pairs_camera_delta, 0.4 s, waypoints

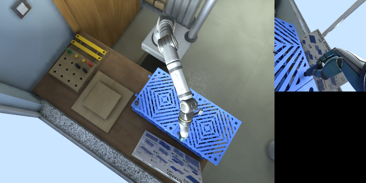R 241 227 952, 0 33 94, -7 94 -33, 18, tips 13 24 104, 17 54 105, 4 55 105. Base. Camera 1264, -1 -22 -98

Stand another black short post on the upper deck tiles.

position x=+0 y=+2 z=+13 grip=-15 thumb thumb_x=+1 thumb_y=+13 thumb_z=-4 index index_x=+0 index_y=-9 index_z=-2 middle middle_x=+0 middle_y=-5 middle_z=-2 | base forward=+0 left=+0 turn_left=+0.0
